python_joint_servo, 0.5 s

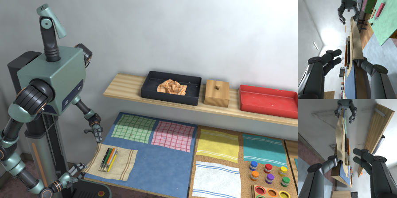R joints -39 11 77 124 -73 -143, 181 -115 798, 50 87 -2, 4 0 100, 27, tips 0 -23 146, 12 22 146, -12 22 147. L joints -39 10 77 124 -73 -143, 181 110 797, 50 -86 -2, -4 0 -100, 28, tips 0 23 145, 12 -22 147, -12 -22 147. Torso joints 781. Base. Camera 753 -1011 1975, -18 80 -56, 97 24 2
right.servo_j([-0.688, 0.194, 1.351, 2.167, -1.280, -2.490])
right.gripper.move(0.027)
right.move_thumb(0.000, -0.023, 0.146)
right.move_index(0.012, 0.022, 0.146)
right.move_middle(-0.012, 0.022, 0.147)
left.servo_j([-0.687, 0.178, 1.346, 2.158, -1.279, -2.497])
left.gripper.move(0.028)
left.move_thumb(0.000, 0.023, 0.145)
left.move_index(0.012, -0.022, 0.147)
left.move_middle(-0.012, -0.022, 0.147)
torso.move(0.781)
base.move(0.000, 0.000, 0.000)

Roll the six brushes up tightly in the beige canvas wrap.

right.servo_j([-0.674, 0.190, 1.326, 2.165, -1.287, -2.498])
right.gripper.move(0.017)
right.move_thumb(0.000, -0.017, 0.146)
right.move_index(0.012, 0.017, 0.146)
right.move_middle(-0.012, 0.017, 0.147)
left.servo_j([-0.679, 0.176, 1.328, 2.158, -1.286, -2.506])
left.gripper.move(0.018)
left.move_thumb(0.000, 0.018, 0.145)
left.move_index(0.012, -0.017, 0.147)
left.move_middle(-0.012, -0.017, 0.147)
